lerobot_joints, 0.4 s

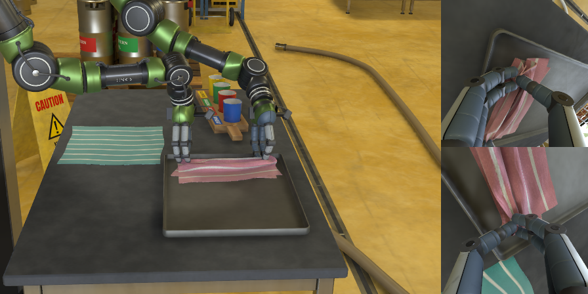R joints -35 17 73 13 -77 116, 511 47 28, 14 -36 -92, 6 -93 37, 0, tips 0 -5 141, 12 5 144, -12 7 144. L joints 3 34 38 67 -56 94, 707 124 27, 13 -34 -93, 58 -74 35, 0, tips 0 11 141, 12 -4 144, -12 -2 143. Torso joints 720. Base. Camera 1030 -1400 729, -26 88 -40, 96 29 2
{"right_j1.pos": -35.2, "right_j2.pos": 17.3, "right_j3.pos": 73.4, "right_j4.pos": 13.1, "right_j5.pos": -76.7, "right_j6.pos": 116.4, "right_grip.pos": 0, "right_thumb_x.pos": 0.0, "right_thumb_y.pos": -5.4, "right_thumb_z.pos": 141.0, "right_index_x.pos": 11.5, "right_index_y.pos": 4.6, "right_index_z.pos": 144.3, "right_middle_x.pos": -11.5, "right_middle_y.pos": 7.4, "right_middle_z.pos": 144.3, "left_j1.pos": 3.3, "left_j2.pos": 34.1, "left_j3.pos": 38.2, "left_j4.pos": 66.5, "left_j5.pos": -56.2, "left_j6.pos": 93.8, "left_grip.pos": 0, "left_thumb_x.pos": 0.0, "left_thumb_y.pos": 10.6, "left_thumb_z.pos": 141.5, "left_index_x.pos": 11.5, "left_index_y.pos": -3.6, "left_index_z.pos": 144.3, "left_middle_x.pos": -11.5, "left_middle_y.pos": -1.5, "left_middle_z.pos": 143.5, "t1.pos": 719.6, "forward.pos": 0.0, "left.pos": 0.0, "turn_left.pos": 0.0}

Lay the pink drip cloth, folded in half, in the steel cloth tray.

{"right_j1.pos": -35.1, "right_j2.pos": 17.2, "right_j3.pos": 73.8, "right_j4.pos": 13.2, "right_j5.pos": -77.1, "right_j6.pos": 116.5, "right_grip.pos": 31, "right_thumb_x.pos": 0.0, "right_thumb_y.pos": -30.8, "right_thumb_z.pos": 145.1, "right_index_x.pos": 11.5, "right_index_y.pos": 30.1, "right_index_z.pos": 146.4, "right_middle_x.pos": -11.5, "right_middle_y.pos": 29.3, "right_middle_z.pos": 146.3, "left_j1.pos": 3.2, "left_j2.pos": 33.9, "left_j3.pos": 38.7, "left_j4.pos": 66.1, "left_j5.pos": -56.3, "left_j6.pos": 94.4, "left_grip.pos": 31, "left_thumb_x.pos": 0.0, "left_thumb_y.pos": 32.2, "left_thumb_z.pos": 145.1, "left_index_x.pos": 11.5, "left_index_y.pos": -30.6, "left_index_z.pos": 146.3, "left_middle_x.pos": -11.5, "left_middle_y.pos": -28.6, "left_middle_z.pos": 146.6, "t1.pos": 719.5, "forward.pos": -0.1, "left.pos": 0.0, "turn_left.pos": 0.0}
